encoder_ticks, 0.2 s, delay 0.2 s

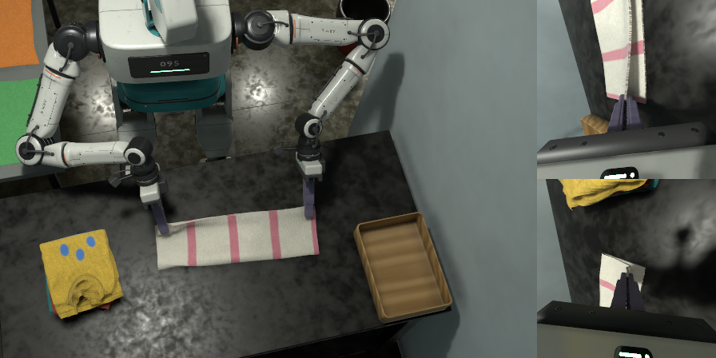R joints 44 29 -64 122 -153 91 160, 459 -56 41, 51 17 -84, -85 -1 -52, 3. L joints 68 88 -100 131 21 -44 -13, 452 358 41, 69 -2 -73, -73 -3 -69, 4. Torso joints 284. Base. Camera 1182 7 1882, -41 12 -90, 13 99 7
2546,2378,1319,3438,311,3083,3863,3,2824,3049,907,3535,2289,1551,1896,4,284,0,0,2048

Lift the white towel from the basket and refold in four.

2530,2381,1307,3440,285,3073,3868,20,2803,3047,895,3533,2233,1559,1935,20,284,0,0,2048
